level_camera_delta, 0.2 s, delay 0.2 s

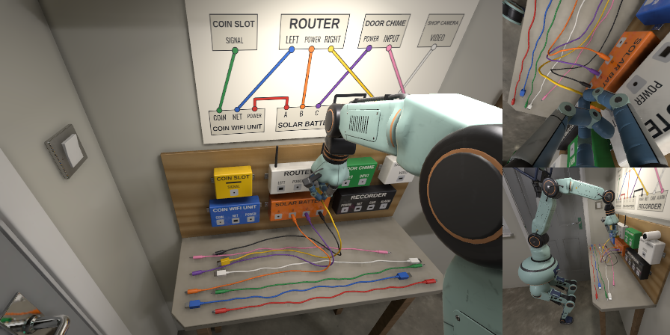R 204 440 501, -1 99 15, -14 -14 98, 10, tips 0 28 100, 6 0 143, -6 0 143. Base. Head -8 34. Camera 1428, 0 56 83, 100 0 0

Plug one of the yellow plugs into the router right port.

R496494505517500503503t500500501i484502493m515502493 E500501
